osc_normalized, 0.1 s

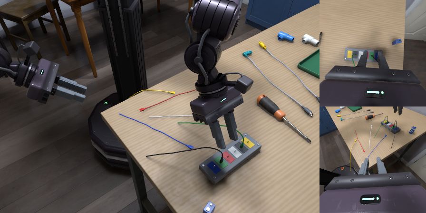R 523 130 154, -26 77 -58, 95 32 0, 24. L 575 524 123, 33 38 -87, 75 -66 0, 30. Camera 951 473 605, -67 -19 -72, -23 97 -4

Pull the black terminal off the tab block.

[0.000, 0.000, 0.000, 0.000, 0.000, 0.000, 0.57, 0.001, 0.002, -0.013, 0.000, 0.000, 0.000, 0.46]
